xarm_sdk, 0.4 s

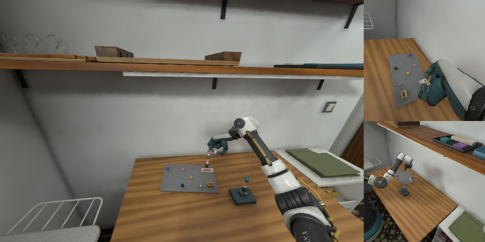R 498 -472 205, -8 24 -97, 95 30 0, 6, tips 17 32 106, 18 60 108, 6 44 67, -10 42 60, -21 40 54. Base. Camera 105 -50 628, 80 -44 -40, -47 -88 3
arm.set_servo_cartesian([498.3, -471.9, 205.4, -179.9, -14.6, 107.4])
arm.set_gripper_position(49)
arm.move_thumb(17.5, 31.6, 105.8)
arm.move_index(18.4, 60.1, 107.7)
arm.move_middle(6.2, 44.2, 66.7)
arm.move_ring(-10.4, 41.8, 59.6)
arm.move_little(-21.4, 40.3, 54.1)
base.move(0.0, 0.0, 0.0)

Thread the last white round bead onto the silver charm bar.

arm.set_servo_cartesian([498.5, -473.0, 204.9, -179.9, -14.7, 107.3])
arm.set_gripper_position(29)
arm.move_thumb(17.4, 32.4, 105.1)
arm.move_index(19.2, 57.0, 105.9)
arm.move_middle(6.2, 44.1, 66.8)
arm.move_ring(-10.5, 41.8, 59.8)
arm.move_little(-21.0, 40.4, 54.1)
base.move(0.1, 5.5, -3.0)
